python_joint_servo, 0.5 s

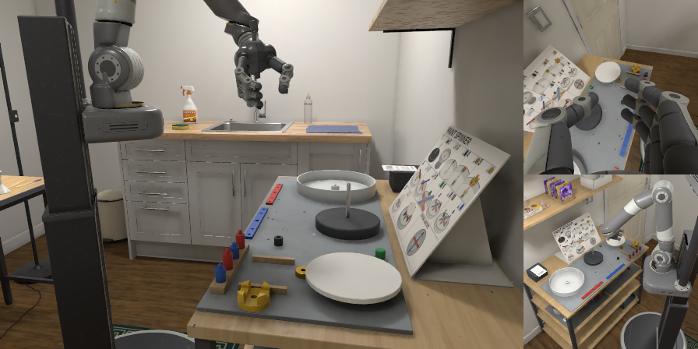R joints 23 4 17 135 -86 71 -143, 405 -257 373, -1 -79 -62, -96 18 -21, 42, tips 0 -33 176, 30 31 178, 0 31 178, -30 31 178. Torso joints 893. Base. Camera 33 -1181 416, 34 91 -25, 93 -36 -2
arm.servo_j([0.393, 0.065, 0.300, 2.364, -1.503, 1.241, -2.496])
arm.gripper.move(0.042)
arm.move_thumb(0.000, -0.033, 0.176)
arm.move_index(0.030, 0.031, 0.178)
arm.move_middle(0.000, 0.031, 0.178)
arm.move_ring(-0.030, 0.031, 0.178)
torso.move(0.893)
base.move(0.000, 0.000, 0.000)

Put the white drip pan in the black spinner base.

arm.servo_j([0.389, 0.070, 0.303, 2.361, -1.504, 1.249, -2.495])
arm.move_thumb(0.000, -0.034, 0.176)
arm.move_index(0.030, 0.032, 0.178)
arm.move_middle(0.000, 0.032, 0.178)
arm.move_ring(-0.030, 0.032, 0.178)
